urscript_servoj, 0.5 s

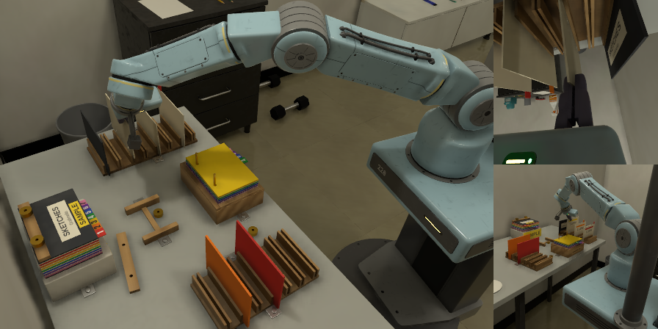R joints 15 66 -14 52 -37 56 59, 728 -346 897, 11 -55 -83, 98 18 0, 1. Torso joints 518. Base. Camera 806 508 1507, -32 -67 -67, -92 39 5
servoj([0.2575, 1.1447, -0.2522, 0.9014, -0.6443, 0.9720, 1.0232])
rq_move(252)
set_torso([0.518])
set_base([0.000, 0.000, 0.0000])

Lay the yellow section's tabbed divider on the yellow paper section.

servoj([0.2740, 1.0105, -0.2333, 0.7991, -0.6837, 1.3005, 0.8573])
rq_move(255)
set_base([0.000, 0.000, -0.0001])
